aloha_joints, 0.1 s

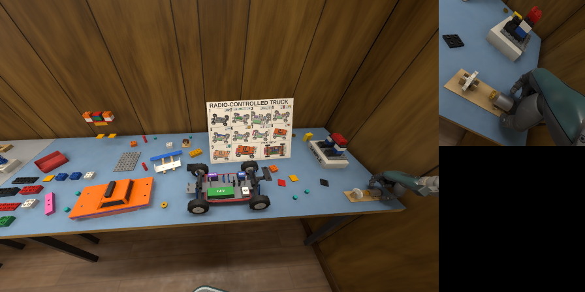R joints 68 71 -79 54 119 -47 -48, 578 -553 853, 4 1 -100, 96 28 4, 28, tips 15 17 124, 15 77 125, 6 44 75, -10 40 66, -21 39 59. Torso joints 664. Base. Camera 135 11 1391, 72 16 -67, 21 -98 0
[1.182, 1.236, -1.385, 0.937, 2.080, -0.820, -0.842, 0.29, 0.015, 0.017, 0.124, 0.015, 0.077, 0.125, 0.006, 0.044, 0.075, -0.010, 0.040, 0.066, -0.021, 0.039, 0.059, 0.664, 0.000, 0.000, 0.000]

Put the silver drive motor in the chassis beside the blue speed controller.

[1.171, 1.227, -1.382, 0.926, 2.088, -0.815, -0.852, 0.29, 0.015, 0.018, 0.124, 0.015, 0.077, 0.125, 0.006, 0.043, 0.075, -0.010, 0.040, 0.066, -0.021, 0.039, 0.060, 0.664, 0.000, 0.000, 0.000]
